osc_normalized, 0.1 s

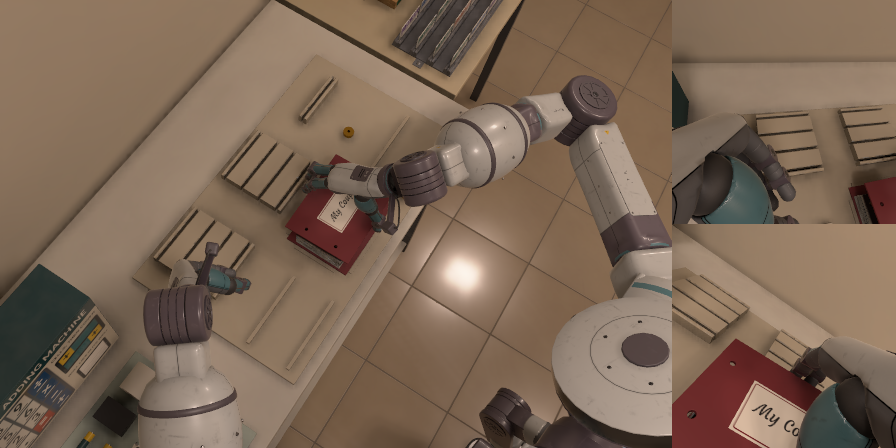R 718 -71 89, 3 1 -100, 99 16 4, 119, tips 22 -25 145, 30 142 146, 6 140 148. L 738 228 219, -32 -61 -72, -85 -15 50, 17, tips 21 -39 153, 30 -76 155, 6 -76 155. Base. Camera 413 494 1386, 20 -37 -91, -76 -64 9

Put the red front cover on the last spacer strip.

[0.000, -0.009, -0.015, -0.003, 0.009, -0.003, -1.00, 0.000, 0.000, 0.000, -0.004, -0.007, 0.003, 0.000, 0.000, 0.000, 0.003, 0.033, 0.002, 0.049, -0.109, -0.010, 0.72, 0.000, 0.000, 0.000, 0.000, 0.000, 0.000, 0.000, 0.000, 0.000, 0.000, 0.000, 0.000]
